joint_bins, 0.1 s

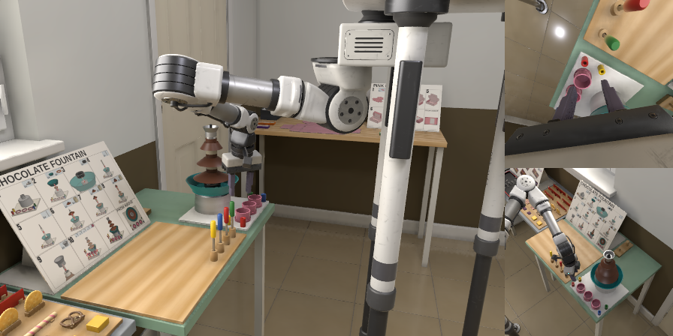R joints -33 102 110 138 104 63 124, 534 -190 129, 10 -12 -99, 77 63 0, 44. Torso joints 674. Base. Camera 176 947 562, 26 -92 -29, -96 -27 0

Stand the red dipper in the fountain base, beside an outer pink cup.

117 133 125 131 118 131 138 75 129 128 128 128
